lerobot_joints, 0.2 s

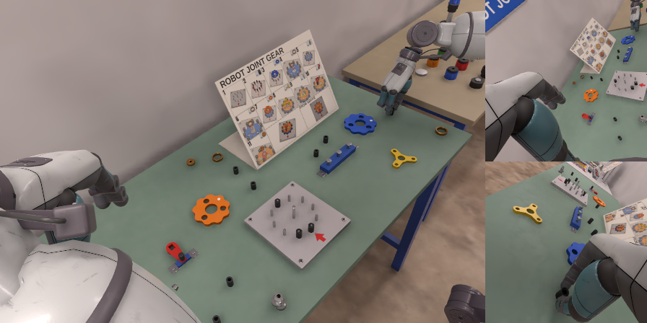R joints 108 92 -71 112 121 -68 -56, 568 -457 26, 0 0 -100, 34 94 0, 5, tips 21 38 153, 24 71 156, 8 55 93. L joints 149 60 -57 61 104 -115 -35, 669 560 479, 0 0 -100, -61 79 0, 119, tips 21 14 152, 30 -130 154, 6 -130 154. Torso joints 281. Base. Camera 380 644 820, 45 -56 -70, -83 -55 -9
{"right_j1.pos": 107.6, "right_j2.pos": 91.6, "right_j3.pos": -70.7, "right_j4.pos": 111.6, "right_j5.pos": 120.7, "right_j6.pos": -67.8, "right_j7.pos": -55.7, "right_grip.pos": 4, "right_thumb_x.pos": 21.4, "right_thumb_y.pos": 38.0, "right_thumb_z.pos": 153.2, "right_index_x.pos": 24.1, "right_index_y.pos": 71.4, "right_index_z.pos": 155.7, "right_middle_x.pos": 8.4, "right_middle_y.pos": 54.6, "right_middle_z.pos": 93.0, "left_j1.pos": 149.1, "left_j2.pos": 59.8, "left_j3.pos": -56.5, "left_j4.pos": 61.5, "left_j5.pos": 103.9, "left_j6.pos": -115.0, "left_j7.pos": -34.6, "left_grip.pos": 100, "left_thumb_x.pos": 21.4, "left_thumb_y.pos": 13.5, "left_thumb_z.pos": 151.9, "left_index_x.pos": 29.9, "left_index_y.pos": -129.6, "left_index_z.pos": 153.6, "left_middle_x.pos": 5.8, "left_middle_y.pos": -130.1, "left_middle_z.pos": 154.5, "t1.pos": 281.3, "forward.pos": 0.0, "left.pos": 0.0, "turn_left.pos": 0.0}

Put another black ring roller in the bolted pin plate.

{"right_j1.pos": 108.5, "right_j2.pos": 90.2, "right_j3.pos": -69.2, "right_j4.pos": 112.2, "right_j5.pos": 120.3, "right_j6.pos": -69.2, "right_j7.pos": -53.3, "right_grip.pos": 0, "right_thumb_x.pos": 21.4, "right_thumb_y.pos": 40.7, "right_thumb_z.pos": 153.0, "right_index_x.pos": 24.7, "right_index_y.pos": 66.9, "right_index_z.pos": 153.8, "right_middle_x.pos": 8.4, "right_middle_y.pos": 54.6, "right_middle_z.pos": 91.6, "left_j1.pos": 149.1, "left_j2.pos": 59.8, "left_j3.pos": -56.6, "left_j4.pos": 61.4, "left_j5.pos": 103.9, "left_j6.pos": -115.0, "left_j7.pos": -34.7, "left_grip.pos": 100, "left_thumb_x.pos": 21.4, "left_thumb_y.pos": 13.5, "left_thumb_z.pos": 151.9, "left_index_x.pos": 29.9, "left_index_y.pos": -129.6, "left_index_z.pos": 153.6, "left_middle_x.pos": 5.8, "left_middle_y.pos": -130.1, "left_middle_z.pos": 154.5, "t1.pos": 281.3, "forward.pos": -0.2, "left.pos": 0.0, "turn_left.pos": 0.0}
